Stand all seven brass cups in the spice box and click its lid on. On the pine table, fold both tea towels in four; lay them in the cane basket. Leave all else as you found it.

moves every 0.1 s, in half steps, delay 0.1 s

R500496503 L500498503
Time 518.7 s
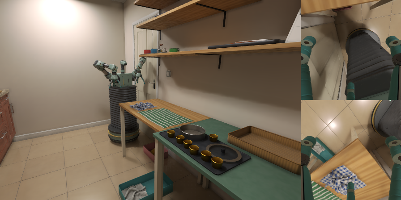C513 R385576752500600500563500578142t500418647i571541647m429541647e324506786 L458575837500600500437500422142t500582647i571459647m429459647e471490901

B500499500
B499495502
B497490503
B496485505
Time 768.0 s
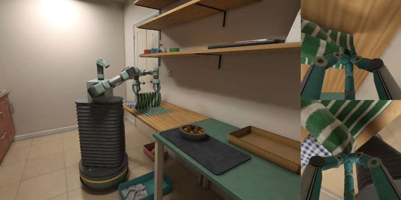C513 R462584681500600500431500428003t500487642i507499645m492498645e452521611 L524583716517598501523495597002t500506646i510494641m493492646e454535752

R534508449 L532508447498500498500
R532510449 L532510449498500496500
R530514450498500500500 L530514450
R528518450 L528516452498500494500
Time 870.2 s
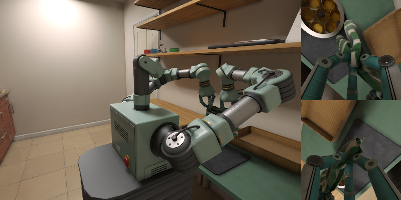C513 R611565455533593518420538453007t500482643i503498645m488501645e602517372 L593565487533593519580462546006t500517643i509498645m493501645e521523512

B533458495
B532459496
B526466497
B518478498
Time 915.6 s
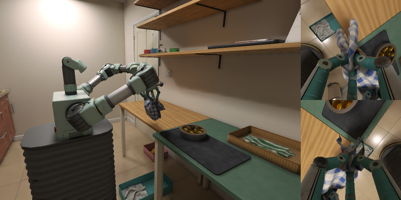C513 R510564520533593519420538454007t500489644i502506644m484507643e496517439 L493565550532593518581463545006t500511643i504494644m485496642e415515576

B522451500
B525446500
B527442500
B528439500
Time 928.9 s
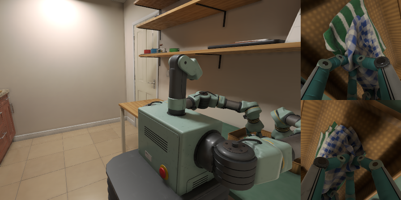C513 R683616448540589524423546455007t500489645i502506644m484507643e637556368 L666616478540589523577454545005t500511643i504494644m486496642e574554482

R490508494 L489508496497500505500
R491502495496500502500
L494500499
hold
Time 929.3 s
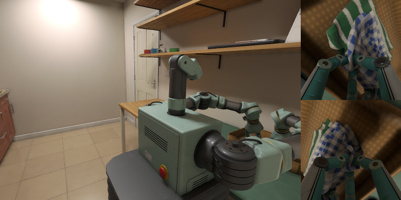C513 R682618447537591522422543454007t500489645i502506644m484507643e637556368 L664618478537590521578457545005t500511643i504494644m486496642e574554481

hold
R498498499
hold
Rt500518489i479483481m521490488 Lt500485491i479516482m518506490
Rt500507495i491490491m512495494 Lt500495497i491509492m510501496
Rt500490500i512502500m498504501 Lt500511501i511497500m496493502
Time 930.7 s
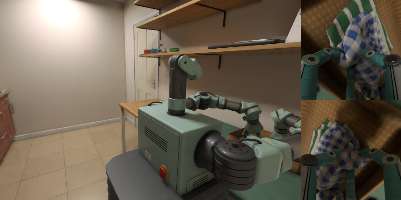C513 R682618447537591521422542454047t500469646i527516647m473515646e637557368 L664618478537590521578457545043t500530646i526485646m475485646e574554482

Lt500495499i494504498m507504498
Li497502500m503502500
Li500500501
Li501499501m498499501
Lt500501501i501499501
Lm498499501
Li501499501
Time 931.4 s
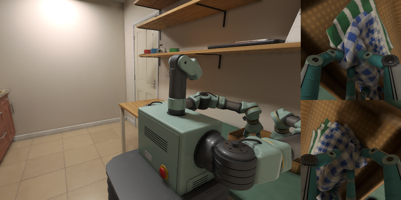C513 R682618447537591521422542454047t500469646i527516647m473516646e637557368 L664618478537590521578457545034t500526646i522487646m479488646e574554482

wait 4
L496496500
L493496500
Li501500500
L495498501
hold
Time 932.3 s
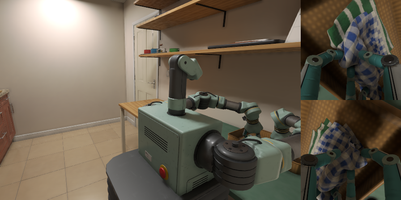C513 R682618447537591521422542454047t500469646i527516647m473516646e637557368 L664618478537590521578457545035t500526646i522487646m479488646e574554482

hold
R497488498 L497488498
R497478498 L497478498
R498464496 L497464498
R498454496500502500500 L496454500501500503500
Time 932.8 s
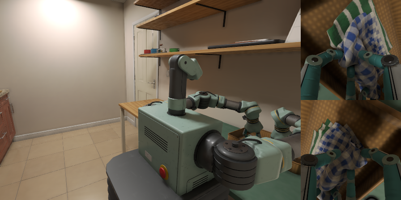C513 R682615447537591521422542454047t500469646i527516647m473516646e637555368 L664616478537590521578457545035t500526646i523487646m479488646e573552482

R498442496 L493442500t500505500i504497500m494497500
R497434498 L493430500
R491428495 L486426501
R485426494 L480424502i502499500
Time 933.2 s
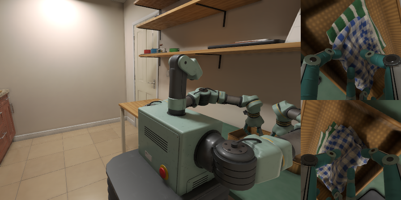C513 R682605447537591521421542455047t500469646i527516647m473516646e636549367 L663605478536591521579458545044t500531646i526485646m474485646e573546481

R478426490499500502500 L471428502499500502500
R475428488 L465428501
R470430485 L462430499
R468432484499500502500 L459432499499500502500
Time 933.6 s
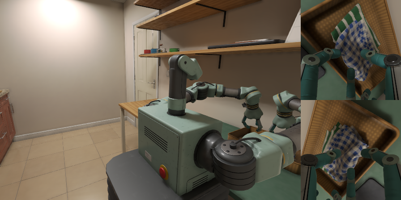C513 R678593445536591521421541455047t500469646i527516647m473516646e635541365 L658593478535591521579459545046t500531646i527484647m473485646e568537484

R465436480498500503500 L455436497498500503500
R464438479497500505500 L453440498497500505500
R462442478497500505500 L451442497497500505500
R460444477497500505500 L449444496497500505500
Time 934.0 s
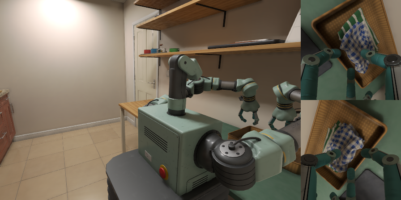C513 R672583441534592519420539454047t500469646i527516647m473516646e633533362 L651582478534592520580461546046t500531646i527484647m473485646e563529487

R459450474497500505500 L448450493497500505500
R461456475497500505500 L450458494497500505500
R466464478497500505500 L456464496497500505500
R472472481 L463472497
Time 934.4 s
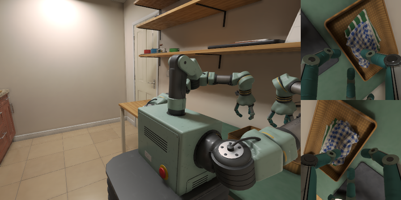C513 R666575437531593518419536454047t500469646i527516647m473516646e632528358 L642575477531593518581464546046t500531646i527484647m473485646e557523490

R476478486 L470478496498500503500
R481484489499500502500 L477484496
R488490493
L492494498
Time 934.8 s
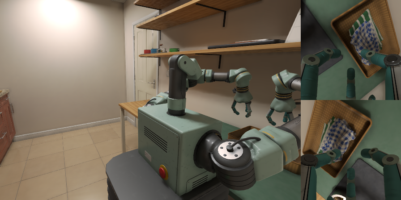C513 R663572435530594517419535454047t500469646i527516647m473516646e631525356 L638572476530594517581466547046t500531646i527484647m473485646e555521491

hold
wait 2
R496496500t500491500i507504500m492504500 L493498500t500509500i508496500m492495500
R492496502t500483500i515508500m485509500 L488496505t500518500i515491500m485491500
R486496504499500502500t500476500i521512500m478512500 L483496509499500502500t500524500i521488500m479487500
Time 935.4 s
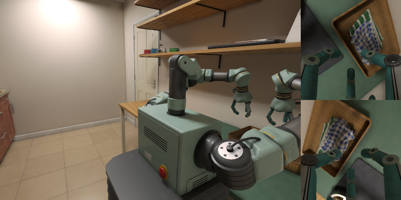C513 R662572435530594517418534453054t500464646i530517647m470517647e631525356 L638572476529594517582466547054t500535646i530483647m470483646e554521492

R483496506t500474500i524514500m476514500 L480496511t500527500i524486500m476486500
R479496509t500474500i524514500m475514500 L473496514t500525500i525486500m475486500
R476496509499500502500t500473500i524514499m480512500 L468496516499500502500t500527500i521488500m479488501
R473496510t500484501m484509499 L465496517t500517500i517490499m484491500
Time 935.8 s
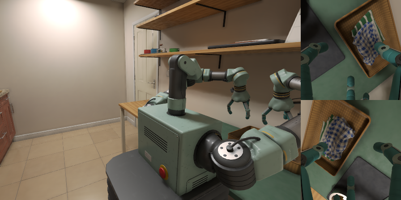C513 R660572436529594517418533453118t500432647i558533648m442533647e631525357 L635572479529594517582467547118t500568647i558466647m442466647e551520495

R472494512499500502500m490506499 L465496517499500502500m491495499
R472494512498500503500t500496500 L465496517499498502500t500503499
R472496512t500496499 L464496518498500503500t500502500
R475496511t500498499 L464496518498500503500t500501500
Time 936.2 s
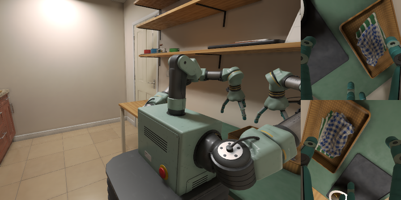C513 R655571438528595516418532453142t500418647i571541646m429541646e630524360 L629571482528595516582468548142t500581646i571459646m430460646e546520498

R475496511499500502500 L466494519
R475494511 L467494518499500502500
R473494510499500502500 L467494518499500502500
R473494510498500503500 L465496517
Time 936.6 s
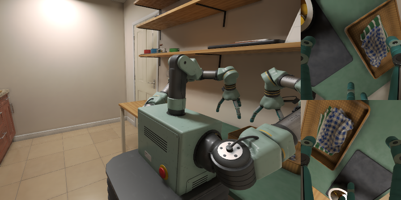C513 R651571441527595515417531453142t500418647i571541646m429541646e629523362 L623571485526595515583470548142t500582647i571459646m429459646e541520502

R473496510 L465496517498500503500
R475496511 L465496517
R473496510499500502500 L467496518
R473494510 L467494518499500502500
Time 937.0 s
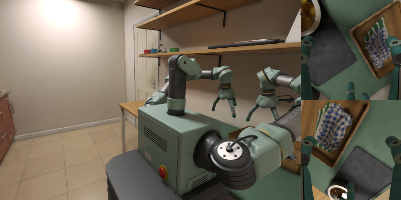C513 R647571443525596514417529453142t500418647i571541646m429541646e628522365 L617571489525596514583471548142t500582647i571459646m429459646e536520505

R474494508501500503500 L465494517
R476494509501500503500 L466494515498500503500
R476496509498500503500 L466496515
R475496511 L466496515
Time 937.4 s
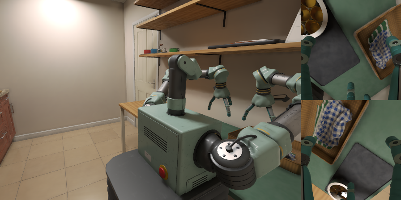C513 R643570445524596514416528453142t500418647i571541646m429541646e627521367 L612570492524596514583473548142t500582647i571459646m429459646e531519508

R473496510498500503500 L465496517499500502500
R473496510 L465496517499500502500
R474494508 L467494518498498503500
R477496508499498502500 L469494514
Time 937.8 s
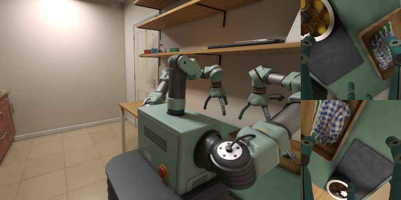C513 R638570447522597513416526452142t500418647i571541646m429541646e625521369 L606570495523597513584474548142t500582647i571459646m429459646e525520511

R480496507 L472496512
R483496506499500502500 L476496509
R485496505 L481496510499500502500
R489496503 L484496507
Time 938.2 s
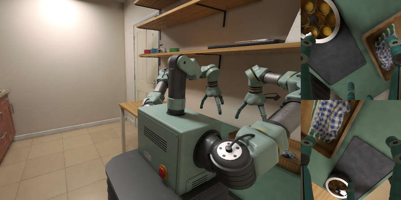C513 R635570449521597512416525452142t500418647i571541646m429541646e624520371 L601570498522597512584475549142t500582647i571459646m429459646e521520512

R491498499 L489496503
R494498499
hold
hold
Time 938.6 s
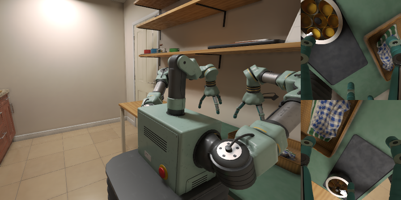C513 R634570449521597512416524452142t500418647i571541646m429541646e624520372 L599570499521597512584476549142t500582647i571459646m429459646e520520513

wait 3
R500498496
L500498496
hold
hold
L500496496
hold
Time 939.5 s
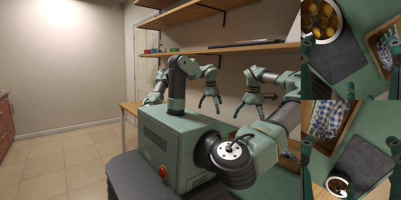C513 R634570449521597512416524452142t500418647i571541646m429541646e624520372 L600570499521597512584476549142t500582647i571459646m429459646e520520513

hold
hold
hold
hold
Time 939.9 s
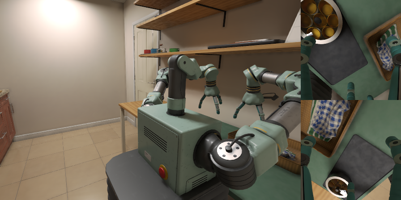C513 R634570449521597512416524452142t500418647i571541646m429541646e624520372 L600570498521597512584476549142t500582647i571459646m429459646e521520513

hold
hold
hold
hold
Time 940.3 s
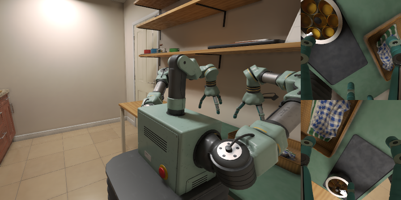C513 R634570449521597512416524452142t500418647i571541646m429541646e624520372 L600570498521597512584476549142t500582647i571459646m429459646e521520513

done
